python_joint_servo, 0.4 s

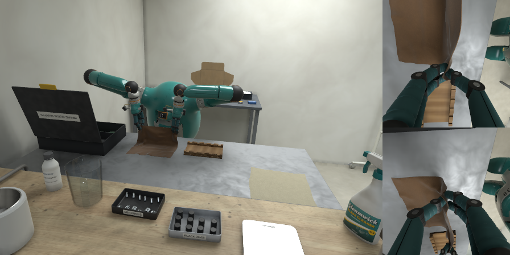R joints 141 72 -91 123 -59 76 77, 390 -104 103, -6 14 -99, -100 0 7, 0, tips 0 -7 147, 12 5 148, -12 6 147. L joints 129 71 -76 122 -64 85 -100, 393 110 103, -6 -10 -99, -100 0 6, 0, tips 0 7 147, 12 -4 148, -12 -4 148. Torso joints 371. Base. Camera 1670 389 621, -92 -14 -36, -16 99 3
right.servo_j([2.455, 1.256, -1.594, 2.140, -1.037, 1.325, 1.336])
right.gripper.move(0.000)
right.move_thumb(0.000, -0.007, 0.147)
right.move_index(0.012, 0.005, 0.148)
right.move_middle(-0.012, 0.006, 0.147)
left.servo_j([2.246, 1.233, -1.330, 2.130, -1.116, 1.490, -1.739])
left.gripper.move(0.000)
left.move_thumb(0.000, 0.007, 0.147)
left.move_index(0.012, -0.004, 0.148)
left.move_middle(-0.012, -0.004, 0.148)
torso.move(0.371)
base.move(0.000, 0.000, 0.000)

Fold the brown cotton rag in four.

right.servo_j([2.403, 1.192, -1.626, 1.910, -0.933, 1.410, 1.156])
right.move_thumb(0.000, 0.003, 0.142)
right.move_index(0.012, -0.004, 0.145)
right.move_middle(-0.012, -0.001, 0.144)
left.servo_j([2.207, 1.147, -1.351, 1.894, -1.045, 1.573, -1.884])
left.move_thumb(0.000, -0.004, 0.142)
left.move_index(0.012, 0.005, 0.144)
left.move_middle(-0.012, 0.004, 0.144)
